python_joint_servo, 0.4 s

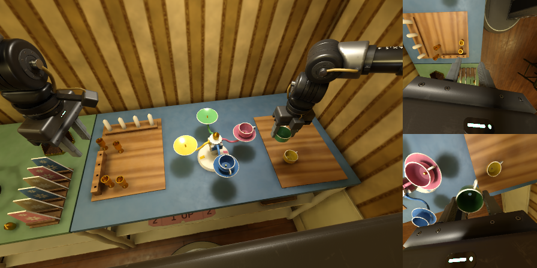R joints 98 50 -115 109 -71 -1 -26, 475 -366 991, -1 0 -100, -12 -99 0, 58. L joints 133 32 -126 132 -59 20 -100, 412 234 1162, 0 0 -100, -97 24 0, 38. Torso joints 845. Base. Camera 124 -12 1532, 59 -9 -80, -16 -99 0
right.servo_j([1.714, 0.877, -2.011, 1.894, -1.235, -0.013, -0.456])
right.gripper.move(0.058)
left.servo_j([2.325, 0.553, -2.201, 2.295, -1.022, 0.351, -1.745])
left.gripper.move(0.038)
torso.move(0.845)
base.move(0.000, 0.000, 0.000)

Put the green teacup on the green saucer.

right.servo_j([1.682, 0.610, -1.976, 1.675, -1.224, 0.057, -0.651])
right.gripper.move(0.048)
left.servo_j([2.325, 0.554, -2.202, 2.294, -1.022, 0.352, -1.747])
